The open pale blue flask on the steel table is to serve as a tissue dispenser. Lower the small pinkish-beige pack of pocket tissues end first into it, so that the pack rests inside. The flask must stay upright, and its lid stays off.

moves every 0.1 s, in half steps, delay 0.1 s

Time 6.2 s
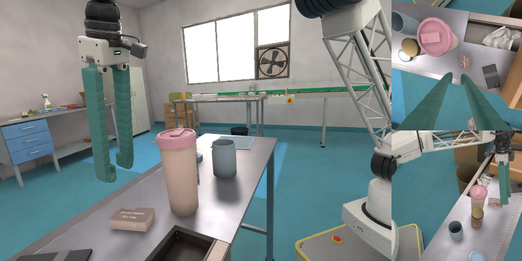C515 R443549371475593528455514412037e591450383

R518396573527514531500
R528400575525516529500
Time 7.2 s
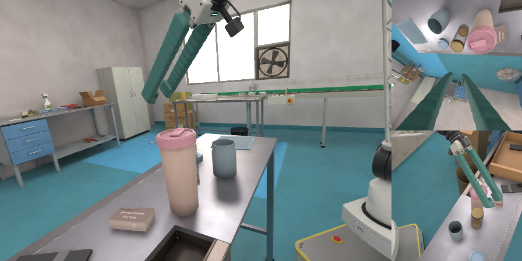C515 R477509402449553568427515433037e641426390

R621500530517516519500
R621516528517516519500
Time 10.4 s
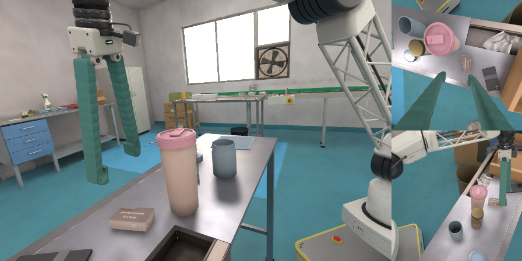C515 R442556364490598518466513407100e576462382

R487574464473480473500
R497558478477484479500
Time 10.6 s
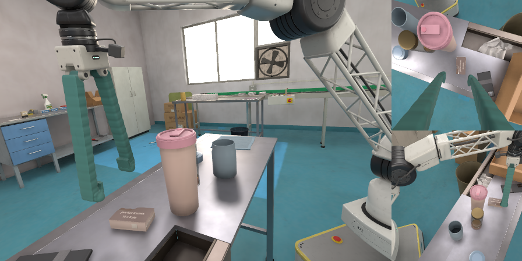C515 R441563360499600508474508404100e566470384

R498546488481488483500
R502524494488492490500
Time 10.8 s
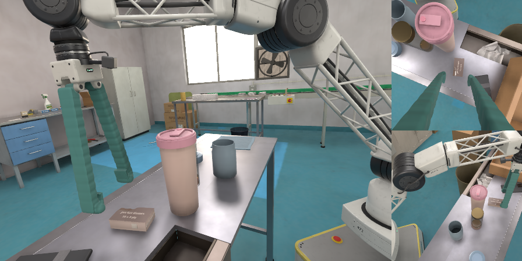C515 R441568359505600501478502402100e560475386

R500514498
hold
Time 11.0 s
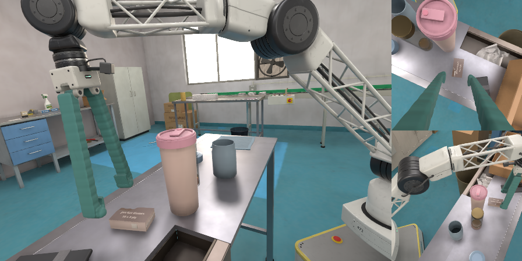C515 R441570358507600499480501402100e558477386

hold
hold
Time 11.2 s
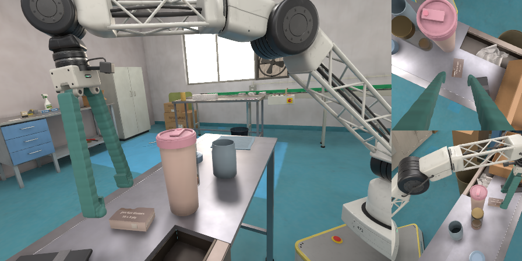C515 R441570358507600499480501402100e559477386

hold
R520504497500500500494
R542510491500500500489
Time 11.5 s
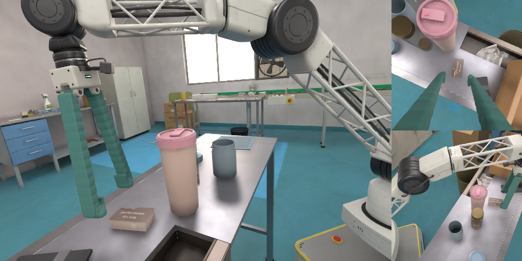C515 R442571358507600499480501402100e560475387

R558514488
R564524488498502500484
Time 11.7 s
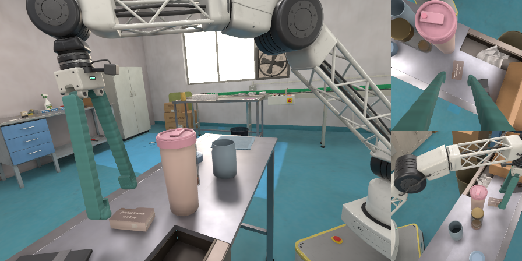C515 R446571357507600499480501402100e566469387

R564530488498502498500
R558532488498502498485
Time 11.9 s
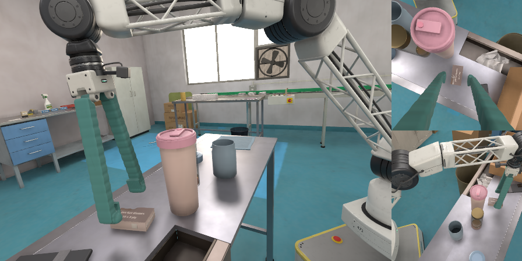C515 R455575356507600499479500402086e572463387

R546538490
R536534493498500498500
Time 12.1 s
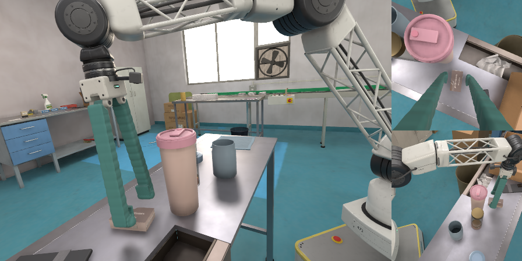C515 R460579354507600498479500402079e576460387

R522530495
R512522496
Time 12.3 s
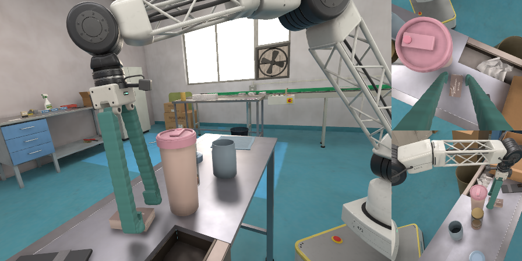C515 R462582354508600498479500402079e578459387

R504512498
hold
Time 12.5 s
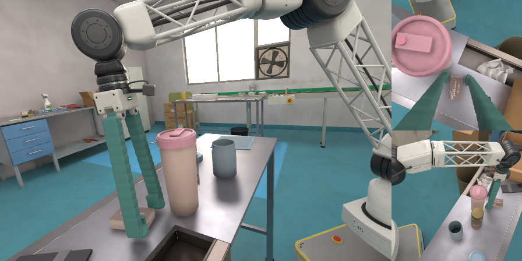C515 R463584353508600498479500402079e578459387

R500500500
R500500500500500500460
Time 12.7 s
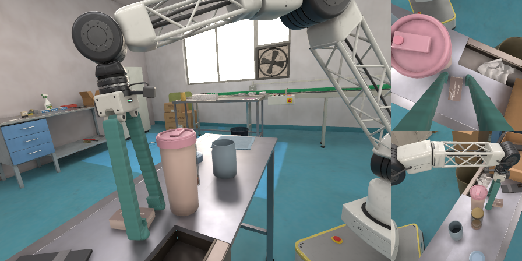C515 R463584353508600498479500402079e578459387

R500500500500500500460
R500500502500500500460
hold
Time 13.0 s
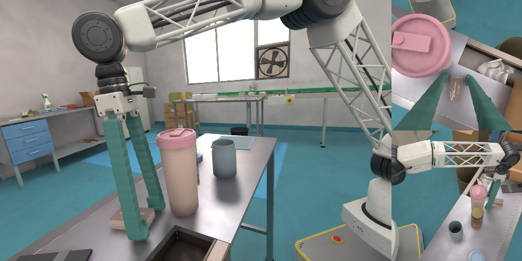C515 R463584354508600498479500402075e578459387

R500500500500500500462
hold
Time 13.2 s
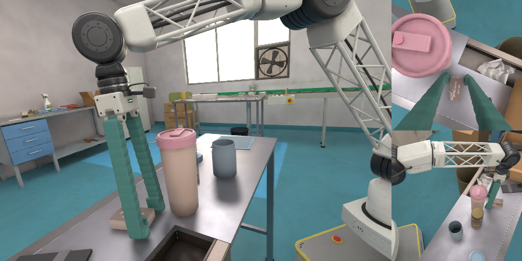C515 R463584354508600498479500402062e578459387

hold
hold
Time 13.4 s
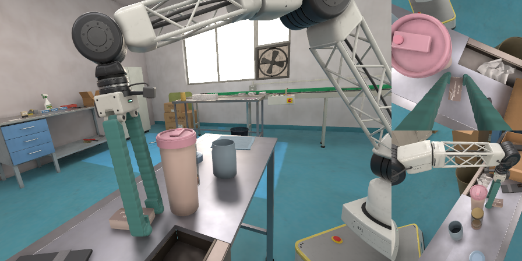C515 R463584354508600498479500402041e578459387

hold
hold
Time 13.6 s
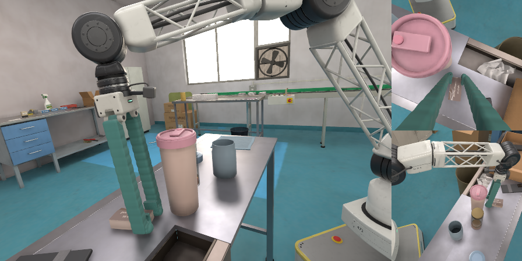C515 R463584354508600498479500402037e578459387

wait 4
R490486502494504498500
R478470503486510498500
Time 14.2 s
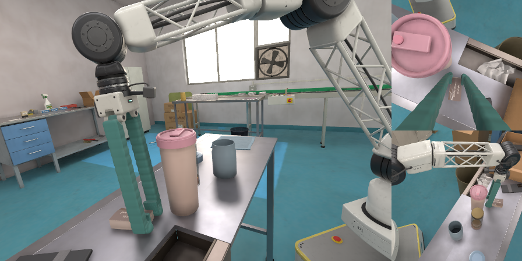C515 R463584353508600497479499402037e577459388

R468454513476518497500
R463436523470522497500
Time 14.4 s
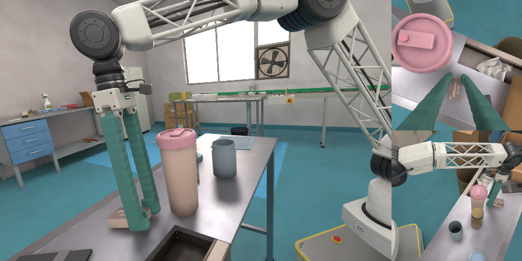C515 R460580354509599491474494404037e575460392

R467418539464528495500
R472406553460532495500
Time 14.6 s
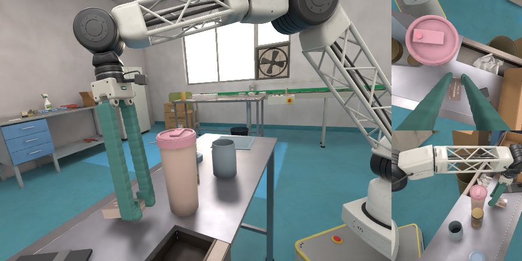C515 R456573357509597479466484408037e573460400

R486396566460532495500
R500396568462532493500
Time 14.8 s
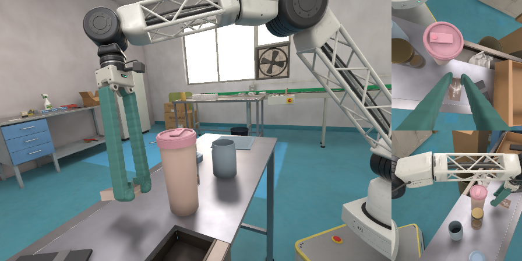C515 R453560365507592461452469418037e575459411

R512398570462532491500
R520402573464530491500
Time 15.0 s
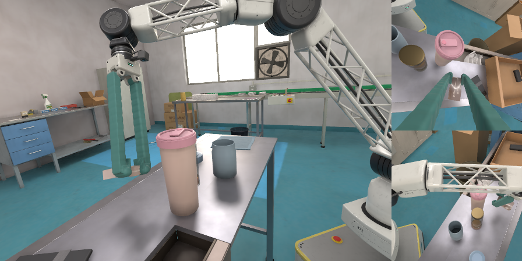C515 R454549372504586449442461429037e578456420

R532402571464530491500
R542408567466530489500
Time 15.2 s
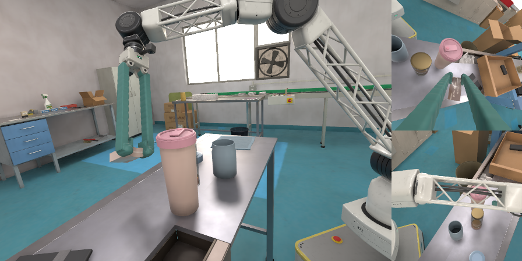C515 R457539380500578438433454442037e585452429

R556414568466530487500
R570422564466528485500
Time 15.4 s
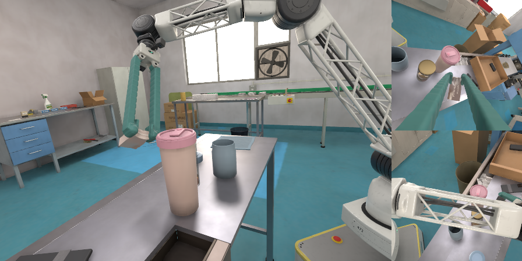C515 R461531385497572431427451452037e593447435

R582430563467528483500
R590442561467528481500
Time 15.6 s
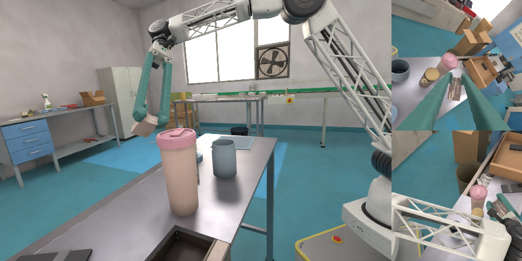C515 R469523392492563422420450468037e603442440

R598452557467528479500
R604464551465528479500
